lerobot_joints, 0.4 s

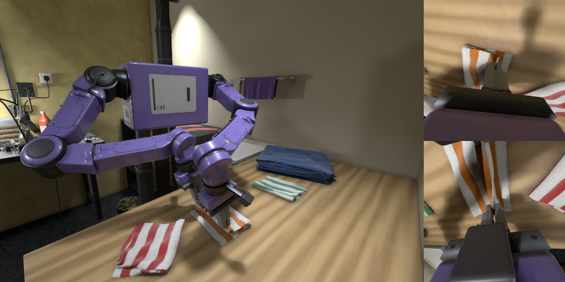R joints 39 38 109 121 -106 -95 103, 382 -37 873, 13 25 -96, 0 -97 -25, 9. L joints 71 -7 87 54 -71 -113 -79, 510 -40 871, -7 25 -97, 0 -97 -25, 3. Torso joints 829. Base. Camera 865 -340 1230, -78 57 -26, 58 81 1
{"right_j1.pos": 38.8, "right_j2.pos": 38.3, "right_j3.pos": 109.3, "right_j4.pos": 121.0, "right_j5.pos": -105.6, "right_j6.pos": -95.3, "right_j7.pos": 103.2, "right_grip.pos": 10, "left_j1.pos": 71.1, "left_j2.pos": -6.5, "left_j3.pos": 86.8, "left_j4.pos": 53.8, "left_j5.pos": -71.0, "left_j6.pos": -113.5, "left_j7.pos": -79.4, "left_grip.pos": 3, "t1.pos": 828.6, "forward.pos": 0.0, "left.pos": 0.0, "turn_left.pos": 0.0}

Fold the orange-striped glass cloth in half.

{"right_j1.pos": 38.8, "right_j2.pos": 35.8, "right_j3.pos": 108.2, "right_j4.pos": 119.4, "right_j5.pos": -106.8, "right_j6.pos": -95.6, "right_j7.pos": 104.3, "right_grip.pos": 1, "left_j1.pos": 70.7, "left_j2.pos": -4.4, "left_j3.pos": 86.4, "left_j4.pos": 56.1, "left_j5.pos": -71.5, "left_j6.pos": -113.4, "left_j7.pos": -79.1, "left_grip.pos": 0, "t1.pos": 828.9, "forward.pos": 0.0, "left.pos": 0.0, "turn_left.pos": 0.0}
